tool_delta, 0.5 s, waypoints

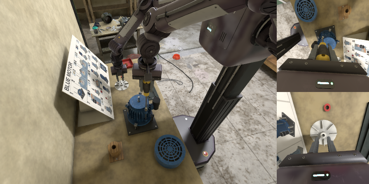R -159 756 796, 0 100 -1, 97 1 23, 26. L 22 466 429, -1 100 -1, -100 0 9, 32. Base. Camera 821, -2 75 66, 100 3 0

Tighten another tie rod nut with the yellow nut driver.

R500500500 L500502500500500516468
